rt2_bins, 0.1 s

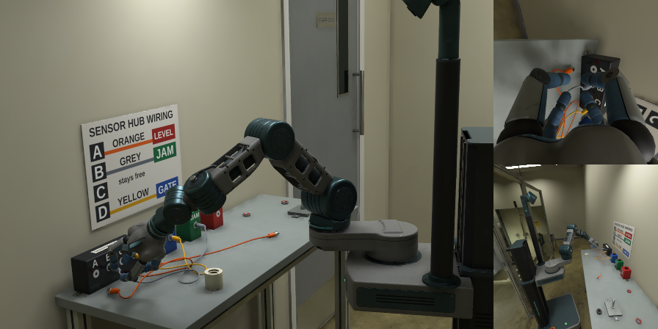R 716 258 85, 67 -20 -72, 28 -82 49, 34, tips 0 -26 158, 26 0 157, 0 26 158, -27 0 157. Base. Camera 35 1632 683, 24 -94 -22, -97 -24 -4

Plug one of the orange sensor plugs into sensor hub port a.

0 131 125 129 132 140 126 201 128 128 128 128 128 128 128 128 128 128 128 128 128 128 128
